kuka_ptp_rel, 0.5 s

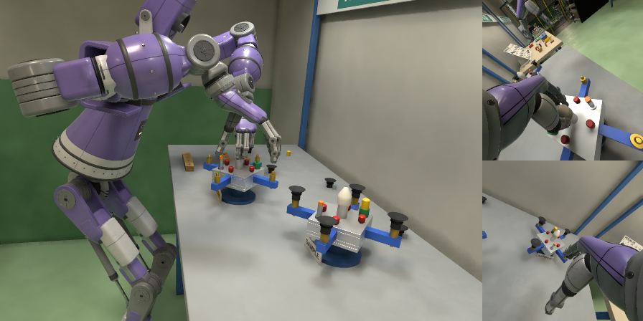R joints 109 94 -66 124 -100 71 -148, 433 -369 250, 0 0 -100, 100 0 0, 96, tips 15 -12 123, 21 106 124, 4 106 125, -13 107 122. L joints 147 24 -126 126 74 -25 40, 383 -48 150, 0 1 -100, -32 95 1, 21, tips 14 -29 124, 25 -64 125, 7 -65 125, -10 -41 58. Torso joints 421. Base. Camera 502 -1101 468, -10 95 -31, 99 13 6

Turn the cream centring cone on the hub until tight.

R: PTP_REL {A1 -0.11, A2 -0.05, A3 -0.12, A4 -0.08, A5 -0.09, A6 -0.12, A7 -0.01}
L: PTP_REL {A1 -17.33, A2 5.61, A3 17.48, A4 -10.87, A5 33.47, A6 -16.90, A7 -62.24}
L: GRIP(6.3)
L: SET_thumb({thumb_x -0.6, thumb_y 8.6, thumb_z 5.3})
L: SET_index({index_x 0.5, index_y -4.3, index_z 2.2})
L: SET_middle({middle_x -0.2, middle_y -4.7, middle_z 3.1})
L: SET_ring({ring_x 0.0, ring_y -1.8, ring_z -2.5})
